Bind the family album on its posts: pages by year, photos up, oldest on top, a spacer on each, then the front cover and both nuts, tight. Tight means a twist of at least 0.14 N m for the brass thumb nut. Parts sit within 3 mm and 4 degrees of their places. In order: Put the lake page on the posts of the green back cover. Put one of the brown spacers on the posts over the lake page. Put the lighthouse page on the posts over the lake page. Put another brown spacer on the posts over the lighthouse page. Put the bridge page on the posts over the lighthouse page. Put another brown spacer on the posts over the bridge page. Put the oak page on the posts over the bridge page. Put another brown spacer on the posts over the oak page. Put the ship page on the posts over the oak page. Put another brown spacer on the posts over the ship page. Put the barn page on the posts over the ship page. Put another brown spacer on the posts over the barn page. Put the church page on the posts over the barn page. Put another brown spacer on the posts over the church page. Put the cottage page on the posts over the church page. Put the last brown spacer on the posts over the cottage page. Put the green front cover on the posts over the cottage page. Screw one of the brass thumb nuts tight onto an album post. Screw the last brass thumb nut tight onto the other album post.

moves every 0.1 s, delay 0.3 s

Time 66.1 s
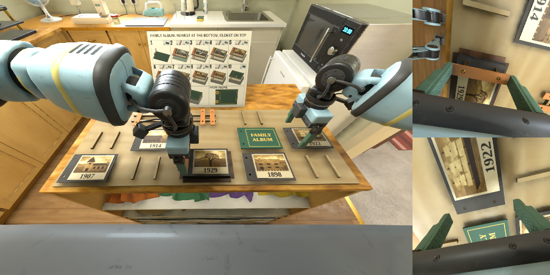C551 R576595334500600500500500400107e626545274 L482594305500600500501500600095e407523297 E500552

R502510502 L500509500
R503518503 L500516500
R502519502 L500518500
R501514501 L500516500
R500508500 L500510500
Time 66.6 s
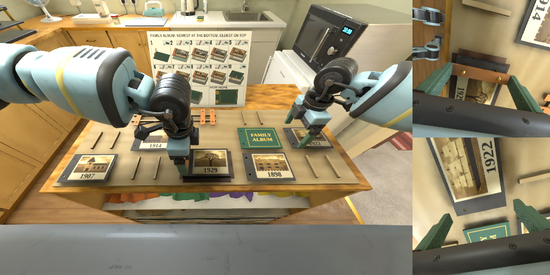C551 R577600335500600500500500400107e626547274 L482598305500600500501500600095e407525298 E500552

R500503500500501500500 L500505500
R500501500
hold
hold
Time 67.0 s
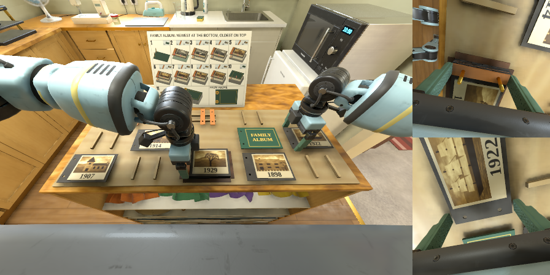C551 R577603335500600500499500400107e626548274 L482602305500600500501500600095e408528299 E500552

R500500500500500500488 L500500500500500500514
L500500500500500500511
hold
hold
R500500500500500500494
